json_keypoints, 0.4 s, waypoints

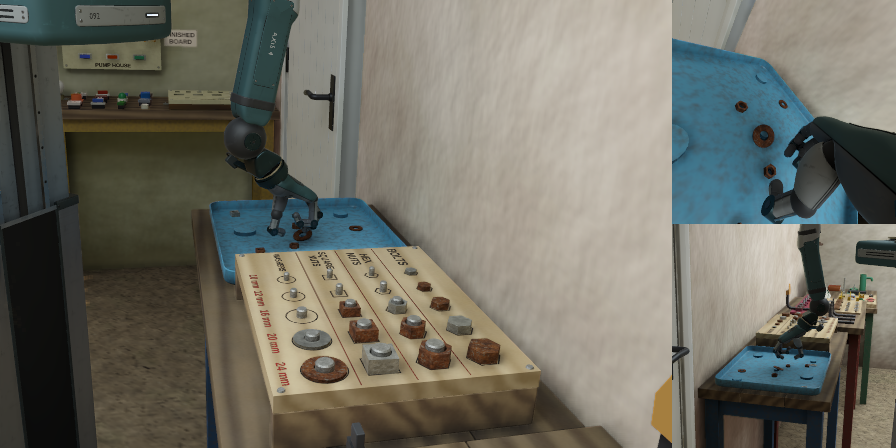R 311 330 30, 0 0 -100, 64 77 0, 24, tips 16 18 108, 17 69 108, 7 44 74. Base. Camera 817 -826 486, -32 89 -32, 93 36 5
{"arm": {"points": [311.3, 329.8, 150.3, 297.1, 313.1, 30.3, 325.0, 346.8, 30.3], "thumb": [16.3, 17.8, 107.5], "index": [17.2, 69.4, 107.8], "middle": [6.7, 43.7, 73.7]}, "base": [0.0, 0.0, 0.000]}

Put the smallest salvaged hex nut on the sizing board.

{"arm": {"points": [311.1, 331.6, 143.5, 298.6, 316.4, 23.5, 323.4, 346.6, 23.5], "thumb": [16.6, 22.5, 106.7], "index": [17.1, 66.9, 107.2], "middle": [6.6, 43.7, 73.7]}, "base": [0.2, 0.0, 0.000]}
